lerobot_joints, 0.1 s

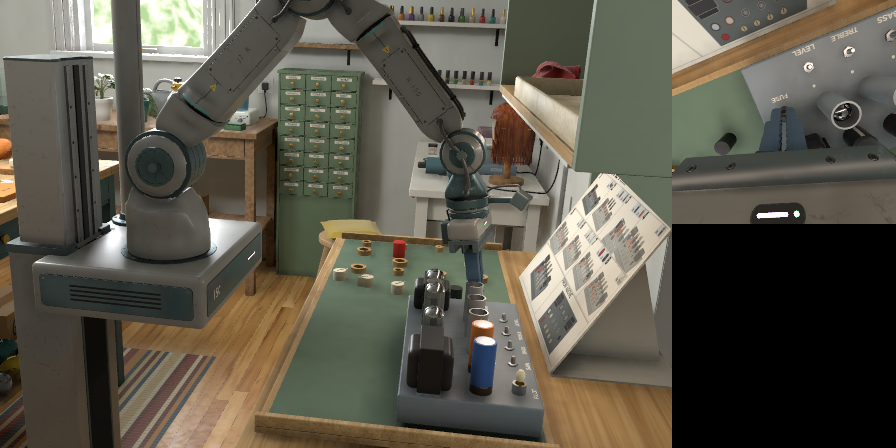R joints -4 34 -6 106 2 30 11, 598 -18 89, 18 -4 -98, -23 -97 0, 5. Torso joints 568. Base. Camera 545 -1118 496, -16 95 -28, 98 17 4
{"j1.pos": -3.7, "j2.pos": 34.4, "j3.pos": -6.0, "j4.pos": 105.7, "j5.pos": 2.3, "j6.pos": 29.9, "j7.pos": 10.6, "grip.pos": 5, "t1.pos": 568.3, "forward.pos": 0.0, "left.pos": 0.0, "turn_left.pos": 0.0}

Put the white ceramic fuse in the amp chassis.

{"j1.pos": -3.7, "j2.pos": 34.6, "j3.pos": -6.0, "j4.pos": 105.9, "j5.pos": 2.3, "j6.pos": 29.5, "j7.pos": 10.6, "grip.pos": 18, "t1.pos": 567.9, "forward.pos": 0.0, "left.pos": 0.0, "turn_left.pos": 0.0}
